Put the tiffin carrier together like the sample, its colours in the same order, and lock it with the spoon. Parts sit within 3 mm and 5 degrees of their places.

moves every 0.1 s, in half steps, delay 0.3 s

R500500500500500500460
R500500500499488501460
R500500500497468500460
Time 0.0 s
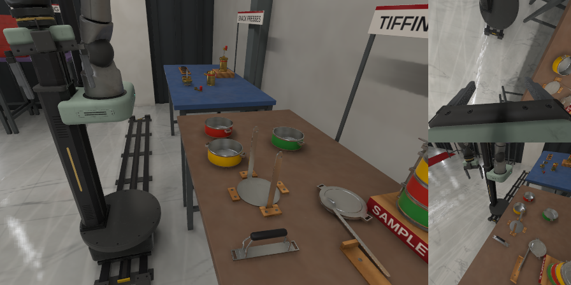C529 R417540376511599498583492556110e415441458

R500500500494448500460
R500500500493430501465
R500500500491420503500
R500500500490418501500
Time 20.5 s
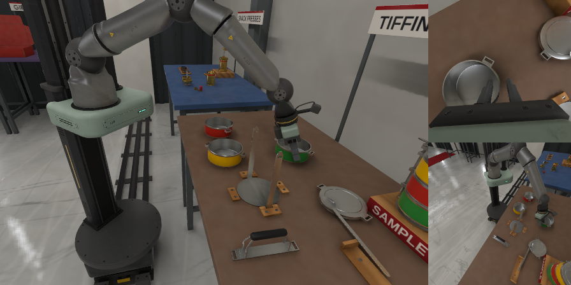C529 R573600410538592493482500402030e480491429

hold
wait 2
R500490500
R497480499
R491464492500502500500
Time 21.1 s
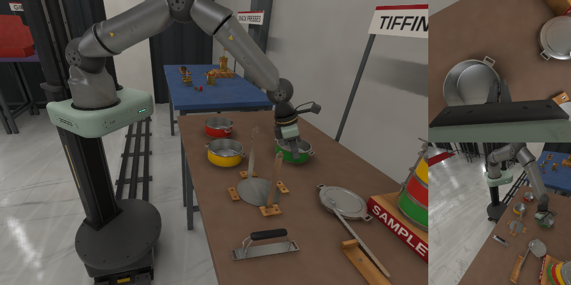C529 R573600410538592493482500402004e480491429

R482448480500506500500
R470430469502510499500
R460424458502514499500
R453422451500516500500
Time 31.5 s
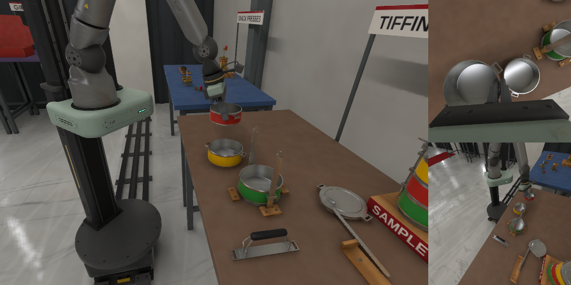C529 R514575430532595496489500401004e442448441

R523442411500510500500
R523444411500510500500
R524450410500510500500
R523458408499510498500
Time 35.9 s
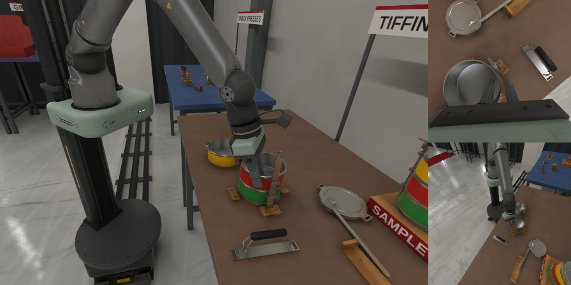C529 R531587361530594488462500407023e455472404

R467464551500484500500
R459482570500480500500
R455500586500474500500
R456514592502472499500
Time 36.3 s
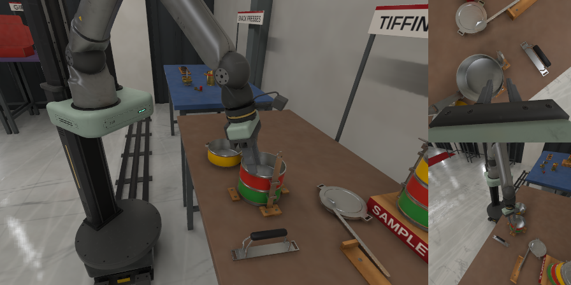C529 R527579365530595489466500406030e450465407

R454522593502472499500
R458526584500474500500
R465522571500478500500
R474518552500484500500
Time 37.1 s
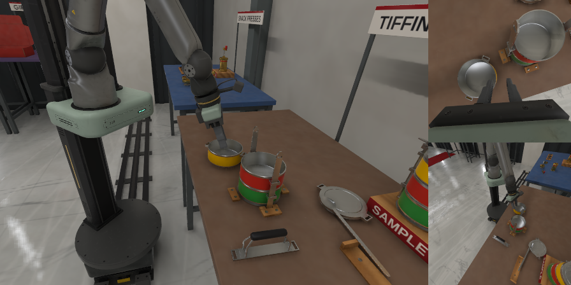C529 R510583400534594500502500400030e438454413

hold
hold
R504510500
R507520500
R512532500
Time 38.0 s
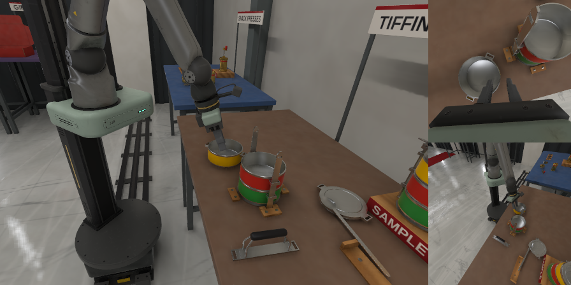C529 R511587401533594501504500400030e442457412

R507528500
R504514500
R503506501
hold
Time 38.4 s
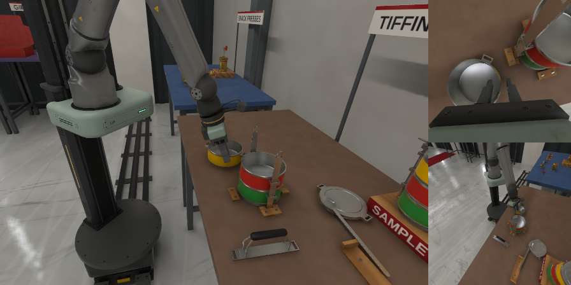C529 R514598402533594501504500400030e450464409

R500500500
R500500500500498500470
hold
hold
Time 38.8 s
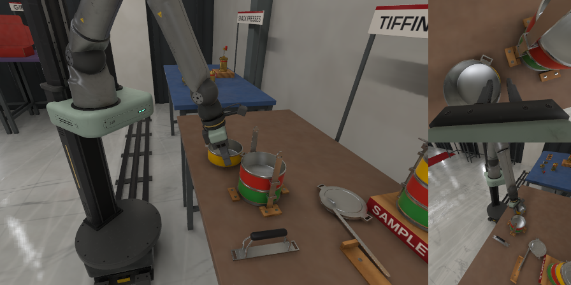C529 R515600402533594501504500400030e451465408

hold
hold
hold
R499492498
R499480498500502500500
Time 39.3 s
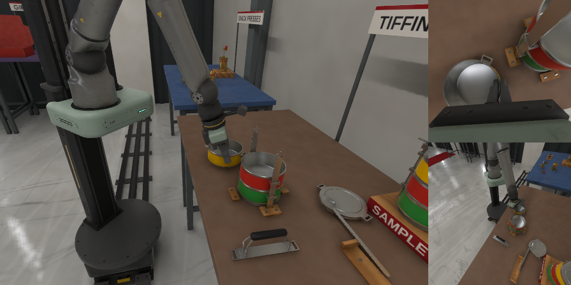C529 R515600402533594501505500400004e451466408

R495460496500506500500
R491440492500512500500
R488418486501518502500
R485406481501522502500
R485400474500528500500
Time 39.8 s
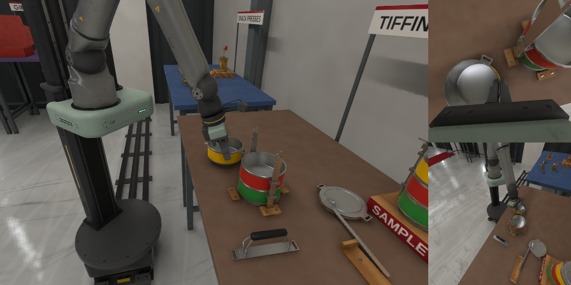C529 R515595401533594500503500400004e448462410

R489400469502530499500
R498402464502530499500
R504410459500530500500
R511426452500532500500
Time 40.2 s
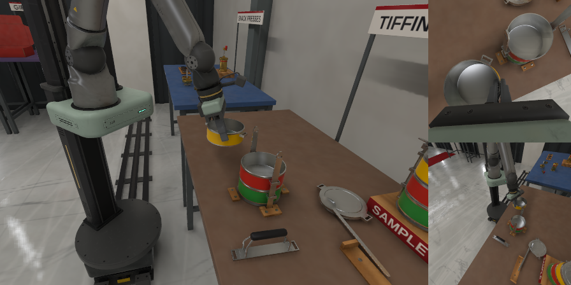C529 R511575397533594495485500401004e437451420

R519446445500534500500
R530468436500536500500
R539488431500536500500
R543502431500534500500
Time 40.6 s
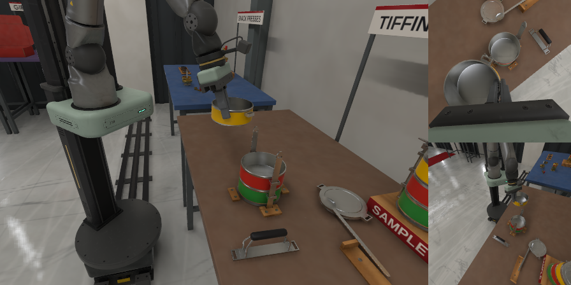C529 R512555388531594488462500407004e430445428

R544506436499530498500
R537506449499524498500
R529504462499516498500
R516502479500508500500
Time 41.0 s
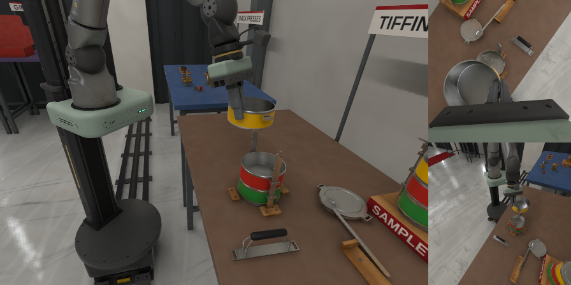C529 R520551373526595480438500421004e439449426

R505500493500504500500
hold
R500500500
hold
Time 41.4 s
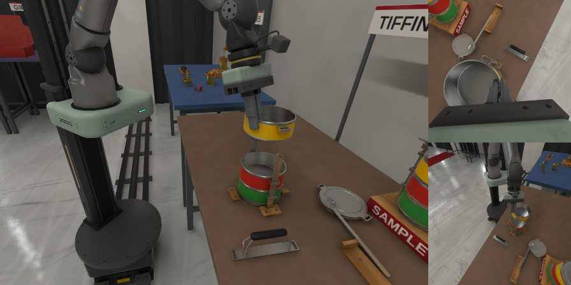C529 R526553364523594476428500430004e447455424

hold
hold
R500504500
R500508500
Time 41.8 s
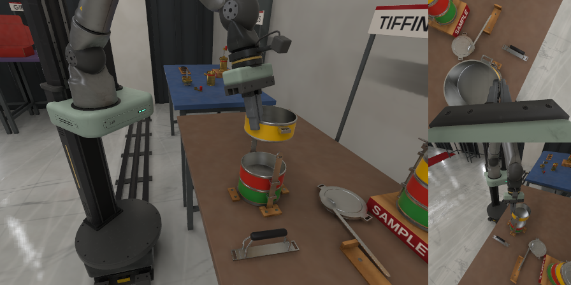C529 R526553364523594476428500431004e447455424

R500518500502500499500
R500528500
R502538499501500497500
R500542500
R497544499
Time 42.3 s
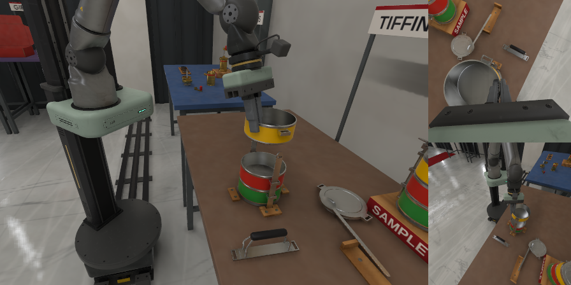C529 R526555364523594476428500431004e448456423

R500542500
R502542499
R500542500
R500536500
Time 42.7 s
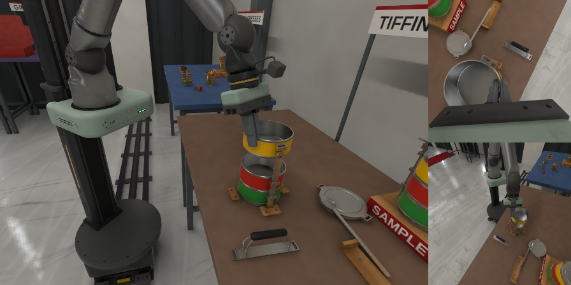C529 R526564363524594477428501431004e451459421

R498530501
R498520501
R500512500500500500519
hold
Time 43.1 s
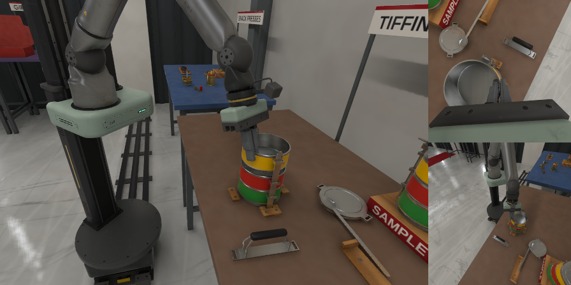C529 R526573363524594477428501431004e454462419

hold
hold
hold
hold
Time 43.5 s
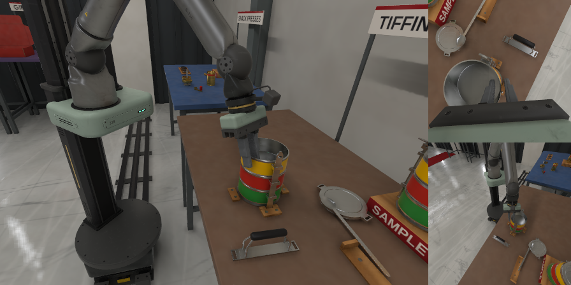C529 R526577363524594477428501431023e455464418

R498490504
R496480505
R497464506500502500500
R503454505500504500500
R519446501498510497500
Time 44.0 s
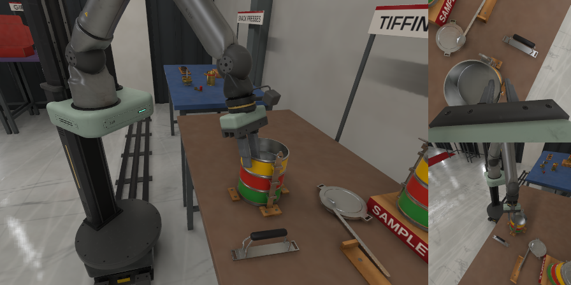C529 R526575364524594477428501431023e454462419

R540446493496518493500
R563452485494524490500
R581466476493528488500
R589488474495530487500
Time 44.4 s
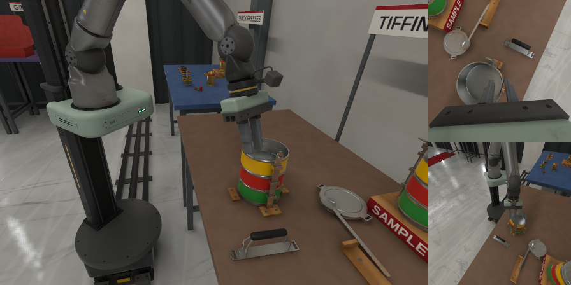C529 R528566364524594475425502434023e452460422

R589510474494530485500
R585534474494530485500
R581554476494528485500
R579566477494526485500
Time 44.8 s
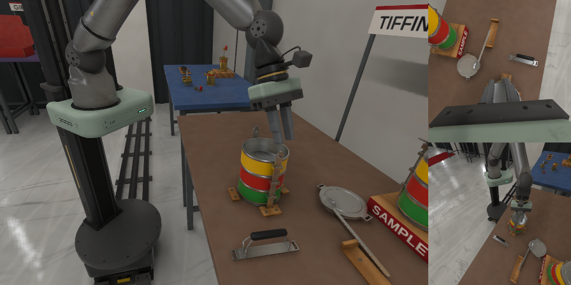C529 R547559359526590465412507453023e465470427

R575570478493524483500
R570570478495522484500
R564566479496522486500
R552556482496518489500
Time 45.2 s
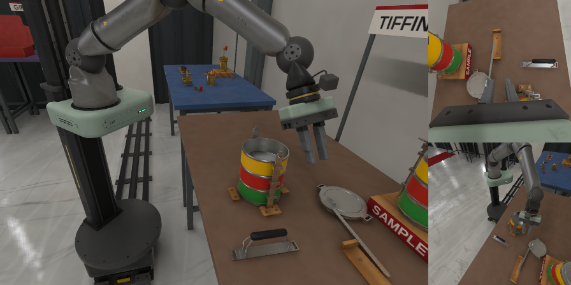C529 R565571354527585455405515473023e480492427

R538542490497510490500
R521524492498506492500
R510512497
hold
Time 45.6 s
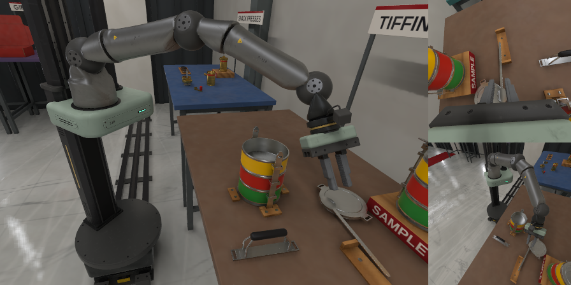C529 R577583350527582449404523485023e485511425

R499500498
hold
hold
R499510498
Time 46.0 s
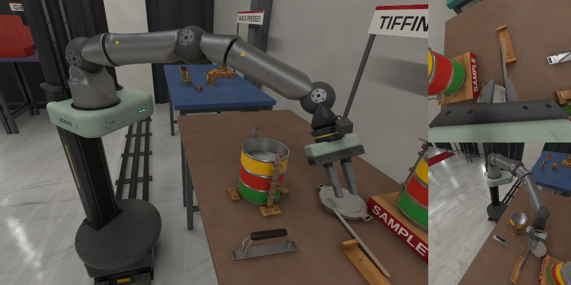C529 R580586349528580447404526488023e486517423

R499520498
R501532497
R502540499
R500548500
